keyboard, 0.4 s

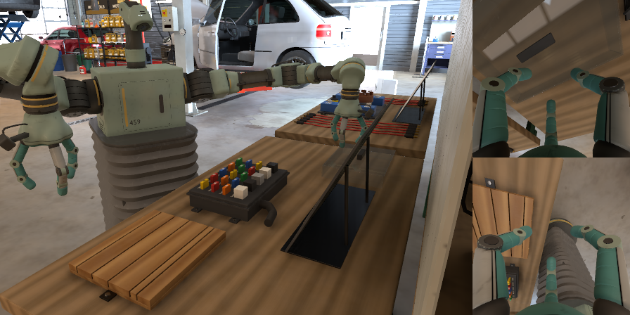R -375 294 671, -5 100 5, -68 -6 73, 70, tips 0 -43 146, 37 22 146, -37 22 146. L 384 379 1207, 0 100 0, -49 0 -87, 71, tips 0 43 146, 38 -22 146, -38 -22 146. Base. Camera 1334, 0 34 94, 100 1 0

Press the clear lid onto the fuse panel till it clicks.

L> d33 f2 s23
